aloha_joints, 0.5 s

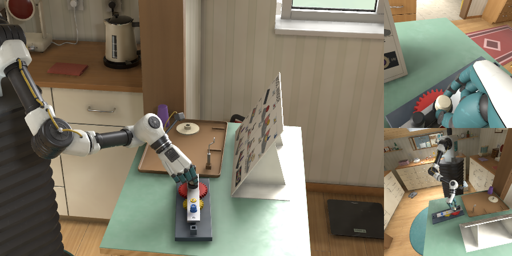R joints -13 47 88 1 -70 125, 360 -611 67, 38 -15 -91, -23 -97 6, 8, tips 16 31 123, 16 63 125, 7 45 63, -10 43 56, -22 42 51. Torso joints 447. Base. Camera -684 -1694 1130, 60 62 -50, 72 -69 0
[-0.225, 0.825, 1.541, 0.010, -1.214, 2.176, 0.08, 0.016, 0.031, 0.123, 0.016, 0.063, 0.125, 0.007, 0.045, 0.063, -0.010, 0.043, 0.056, -0.022, 0.042, 0.051, 0.447, 0.000, 0.000, 0.000]

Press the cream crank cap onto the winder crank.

[-0.234, 0.840, 1.554, 0.027, -1.225, 2.181, 0.00, 0.020, 0.067, 0.105, 0.023, 0.026, 0.105, 0.007, 0.045, 0.062, -0.011, 0.042, 0.057, -0.022, 0.042, 0.050, 0.447, 0.000, 0.000, 0.000]
